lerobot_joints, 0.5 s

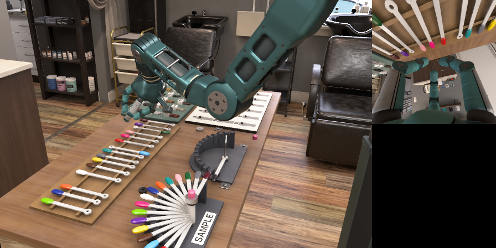R joints 28 27 88 -24 -101 -59, 548 -274 995, 58 -12 -81, 72 55 43, 27, tips 0 -22 153, 18 11 152, -19 11 152. Torso joints 790. Base. Camera 208 641 1401, 16 -90 -42, -98 -18 0
{"j1.pos": 28.3, "j2.pos": 26.8, "j3.pos": 87.6, "j4.pos": -24.1, "j5.pos": -101.2, "j6.pos": -58.7, "grip.pos": 18, "thumb_x.pos": 0.0, "thumb_y.pos": -22.4, "thumb_z.pos": 152.7, "index_x.pos": 18.4, "index_y.pos": 10.6, "index_z.pos": 152.0, "middle_x.pos": -19.0, "middle_y.pos": 11.0, "middle_z.pos": 152.2, "t1.pos": 790.4, "forward.pos": 0.0, "left.pos": 0.0, "turn_left.pos": 0.0}

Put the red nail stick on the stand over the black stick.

{"j1.pos": 20.1, "j2.pos": 32.6, "j3.pos": 73.2, "j4.pos": -38.3, "j5.pos": -96.1, "j6.pos": -102.3, "grip.pos": 18, "thumb_x.pos": 0.0, "thumb_y.pos": -22.7, "thumb_z.pos": 152.7, "index_x.pos": 17.6, "index_y.pos": 10.1, "index_z.pos": 151.9, "middle_x.pos": -18.5, "middle_y.pos": 10.9, "middle_z.pos": 152.3, "t1.pos": 790.3, "forward.pos": -0.2, "left.pos": 0.0, "turn_left.pos": 0.0}
